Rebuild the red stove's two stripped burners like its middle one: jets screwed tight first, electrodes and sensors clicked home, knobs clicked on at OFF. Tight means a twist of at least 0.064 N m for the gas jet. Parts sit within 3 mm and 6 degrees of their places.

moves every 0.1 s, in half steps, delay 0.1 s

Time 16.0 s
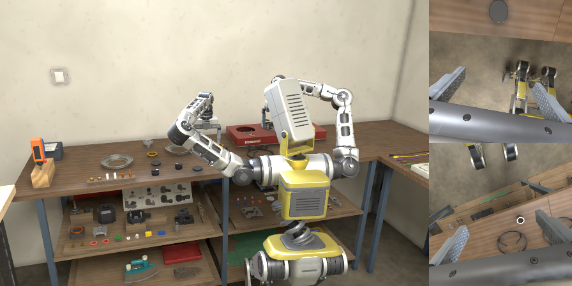C521 R577634659500600500401500490110e642593632 L493651645500600500599500511110e470613579

hold
R500496500 L500496500
R500486500e500486500 L500486500e500486500
R500474500e500472500 L500474500e500472500
R500462500e500462500 L500462500e500462500
R500452500e498460499 L500452500e502456501
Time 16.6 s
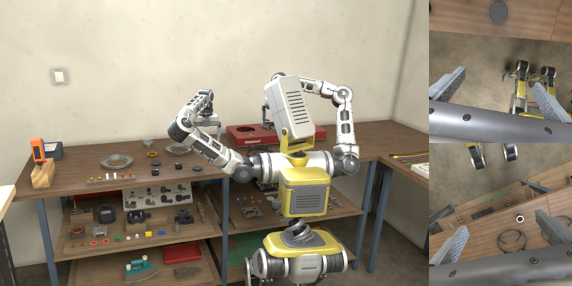C521 R577630659500600500401500490110e642590632 L493647645500600500599500511110e470610579

R500448500e498458499 L500448500e503454499
R500454500e498458499 L500454500e502458501
R500460500e500460500 L500460500e500460500
R500462500e500460500 L500462500e500460500
R500460500e500460500 L500460500e500460500
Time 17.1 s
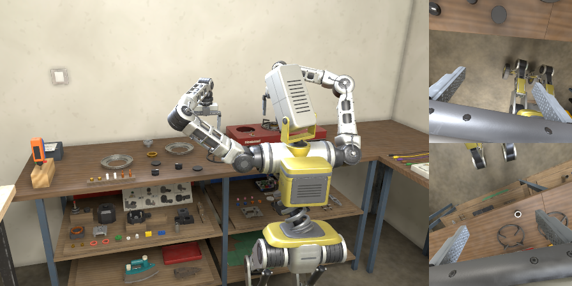C521 R577617659500600500401500490110e642579631 L492634645500600500599500511110e470598579

R500460500e500460500 L500460500e500460500
R500462500e500460500 L500462500e500460500
R500464500e502460501 L500464500e500460500
R500462500e502460501 L500462500e498460499
R500458500e500458500 L500458500e500460500
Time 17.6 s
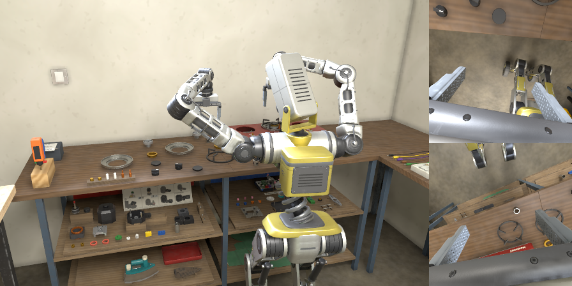C521 R577607659500600500401500490110e642568631 L493623645500600500599500511110e470587579

R500460500e500458500 L500460500e500460500
R500466500e502460501 L500466500e497462501
R500478500e503466502 L500478500e496470499
R500490500e502482501 L500490500
hold
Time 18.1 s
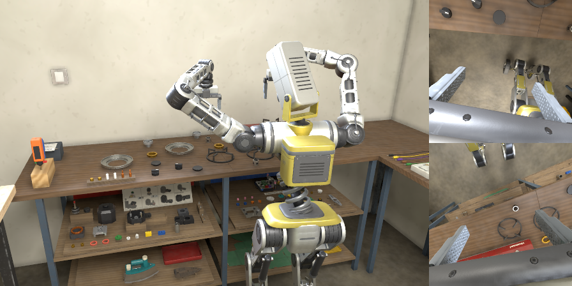C521 R577598659500600500401500490110e642557632 L493615645500600500599500511110e470577579

hold
hold
hold
hold
B500500505
B499500513
